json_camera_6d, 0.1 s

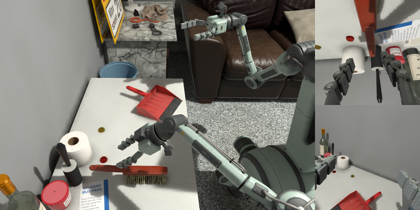R 126 -306 950, -94 29 -20, -34 -60 72, 116. L -119 171 777, -70 49 53, 3 75 -66, 56. Camera 782, 0 -75 -66
{"right": {"position": [0.126, -0.306, 0.950], "rotation": [-0.093, -0.741, -0.665, -0.339, -0.604, 0.721], "gripper": 0.116}, "left": {"position": [-0.119, 0.171, 0.777], "rotation": [0.718, 0.440, 0.540, 0.033, 0.753, -0.657], "gripper": 0.056}}

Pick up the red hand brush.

{"right": {"position": [0.126, -0.306, 0.950], "rotation": [-0.093, -0.741, -0.665, -0.340, -0.604, 0.721], "gripper": 0.116}, "left": {"position": [-0.129, 0.180, 0.777], "rotation": [0.721, 0.513, 0.466, -0.010, 0.681, -0.733], "gripper": 0.056}}
